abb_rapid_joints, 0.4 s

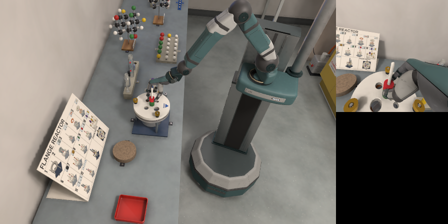R joints 62 33 118 -19 44, 367 -502 194, 52 -8 -85, -10 -99 3, 13, tips 16 25 124, 15 62 125, 7 45 62. Torso joints 700. Base. Camera 1262 -127 1173, -64 -20 -74, -35 93 5
MoveAbsJ [61.8,32.5,117.8,-18.9,43.9], vmax, fine, tool0;
g_MoveTo 13.1;
Set_thumb [15.5,25.5,124.3];
Set_index [15.3,62.5,125.2];
Set_middle [6.9,44.6,62.5];
Set_torso [700.4];
Set_base [0.0,0.0,0.0];

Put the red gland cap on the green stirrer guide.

MoveAbsJ [61.9,32.9,117.6,-19.0,43.8], vmax, fine, tool0;
g_MoveTo 14.9;
Set_thumb [15.7,23.0,124.4];
Set_index [15.4,64.5,125.1];
Set_middle [6.8,44.2,63.2];
